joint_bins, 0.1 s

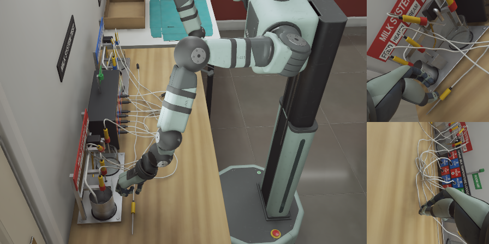R joints 99 13 2 128 -37 63 -88, 373 -168 39, 23 -26 -94, 77 64 2, 0, tips 14 35 106, 15 46 106, 6 38 53, -8 36 47. L joints 107 12 -31 88 -35 17 -13, 539 391 82, -2 1 -100, -100 2 2, 21, tips 13 -23 104, 20 -57 105, 5 -56 105, -9 -33 55. Torso joints 834. Base. Camera 437 1113 1039, -6 -73 -68, -100 7 1

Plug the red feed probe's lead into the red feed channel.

124 127 132 124 135 129 133 0 128 128 128 128 128 128 128 128 128 128 128 128 128 128 128 128 128 128 128 69 128 128 128 128 128 128 128 128 128 128 128 128 128 128 128 128
